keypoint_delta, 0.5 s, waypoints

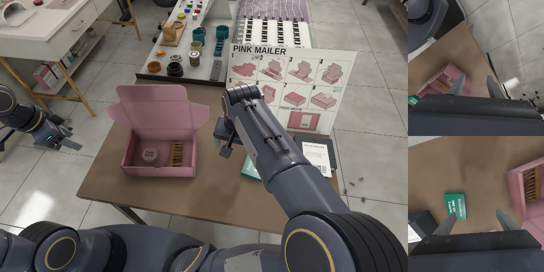R 76 560 343, 3 99 10, -95 0 32, 93. L -402 515 351, 18 96 20, -70 -2 72, 50. Base. Camera 677, -2 82 57, 100 3 0

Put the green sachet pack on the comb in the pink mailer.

R574535494502500491508502508 L500500500500500500500500500 B500500500
